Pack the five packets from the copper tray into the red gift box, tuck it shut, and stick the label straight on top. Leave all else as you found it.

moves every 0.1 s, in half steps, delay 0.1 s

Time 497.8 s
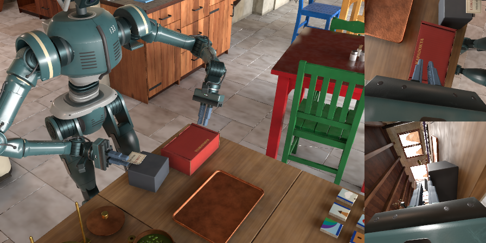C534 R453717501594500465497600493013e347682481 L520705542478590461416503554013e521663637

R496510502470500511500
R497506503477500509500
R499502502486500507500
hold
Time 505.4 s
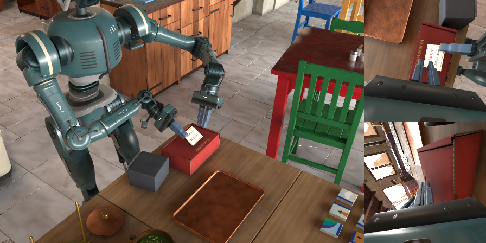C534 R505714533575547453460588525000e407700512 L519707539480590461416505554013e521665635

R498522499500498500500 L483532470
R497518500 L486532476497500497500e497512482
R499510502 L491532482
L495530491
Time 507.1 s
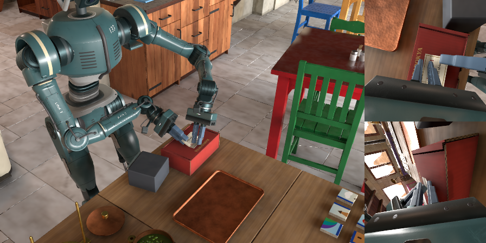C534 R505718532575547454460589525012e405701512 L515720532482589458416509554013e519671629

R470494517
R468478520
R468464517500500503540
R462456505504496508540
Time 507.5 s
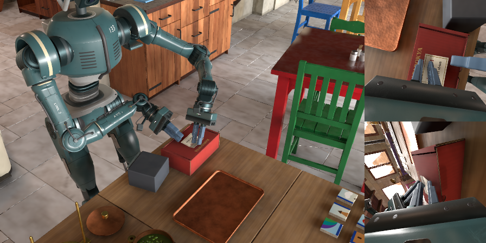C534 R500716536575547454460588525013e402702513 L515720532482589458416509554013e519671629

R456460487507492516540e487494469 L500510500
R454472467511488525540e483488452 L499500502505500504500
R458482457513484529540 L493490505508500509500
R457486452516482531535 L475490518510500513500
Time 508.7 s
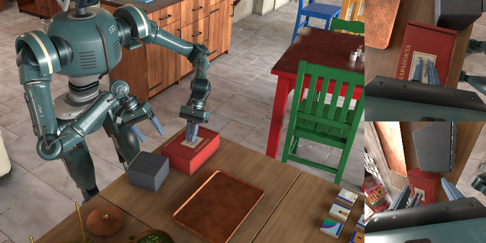C534 R475703518551585486419553525080e392694491 L508721536483589458416510554013e518671634

R500500500 L476492462
L481510469
L495522488502500501500
L501518498508500512500
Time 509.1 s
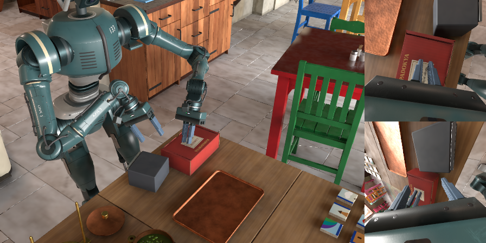C534 R475703517551585486419553525080e392694491 L505720531484589458417510554013e518673629

L502508501515500523500
L500498500513500519500
L502490504
L513488521
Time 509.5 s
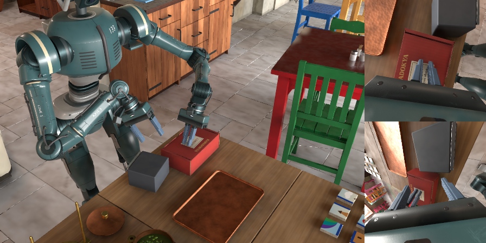C534 R475703517551585486419553525080e392694491 L505720531474590465416497554013e518673625

L527492540
L532498550
L532502547
L520512529
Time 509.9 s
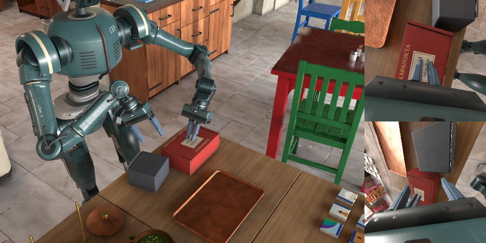C534 R475703518551585486419553525080e392694491 L509719537474590465416497554013e519671632

L508520512498500499500
L500518503492500488500
L499508502488500477500e498492527
L499498502490500481500
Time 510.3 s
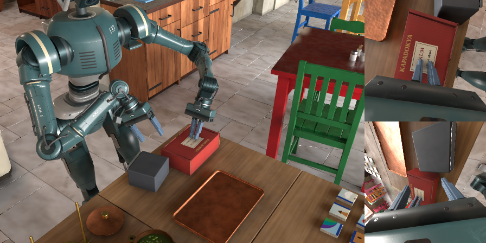C534 R475703518551585486419553525080e392694491 L512721541477589462416501554013e518670637

L499490502
L500488500
L500492500
hold
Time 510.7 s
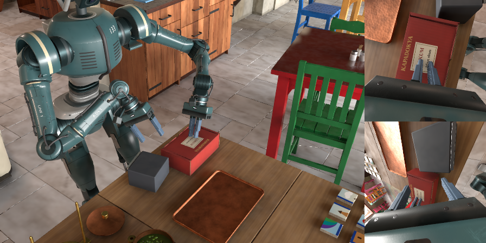C534 R475703517551585486419553525080e392694491 L512719541484589458417511554013e518668640

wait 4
L500498500
hold
hold
hold
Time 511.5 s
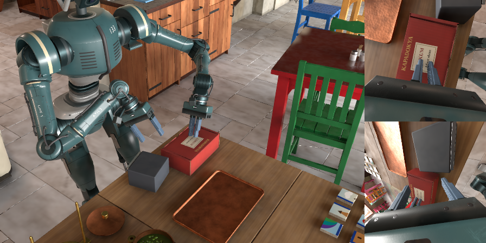C534 R475703517551585486419553525080e392694491 L512719541484589458417511554013e518668640

R486490491 L502476507500500500540
R474478484 L504452517500500500540
R465470479 L502436535500500500540
R462468479 L498436556500500500540
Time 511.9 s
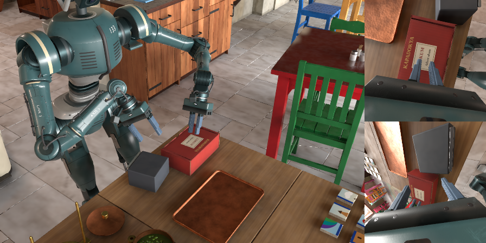C534 R473701516551585486419553525080e391694489 L512714543484589458417511554024e519666641

R461466478 L493442575500500500540
R461468478 L488450586500500500538
R465470479e479480472 L486454589
R470474483e481470466 L486458587
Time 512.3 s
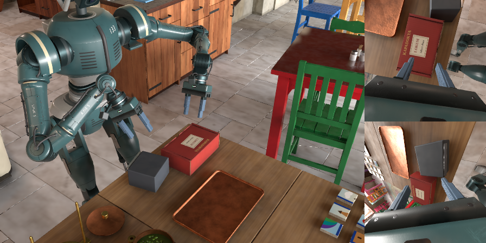C534 R464694511551585486419553525080e385690484 L510701559485589458416511554065e516651660

R482484488e489476475 L488464571
L492474553
R500500500 L497486529
hold
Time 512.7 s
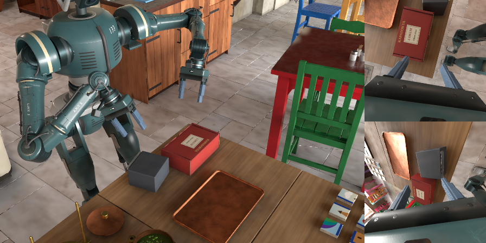C534 R461691509551585486419553525080e383687480 L508694572485589458416511554080e510641670

hold
hold
hold
hold
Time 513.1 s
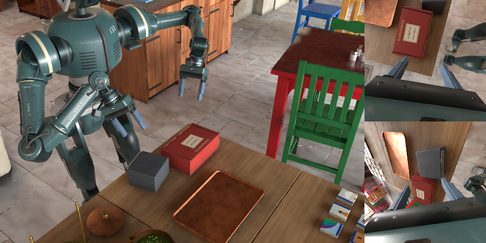C534 R461691509551585486419553525080e383687480 L508694573484589458416511554080e510640671

hold
hold
hold
hold
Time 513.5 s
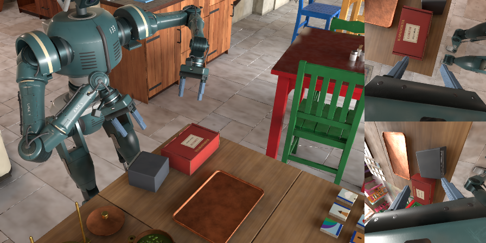C534 R461691509551585486419553525080e383687480 L508694573484589458416511554080e510640671

hold
hold
hold
hold
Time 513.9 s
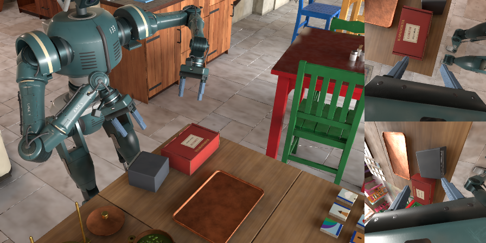C534 R461691509551585486419553525080e383687480 L508694573484589458416511554080e510640671

done
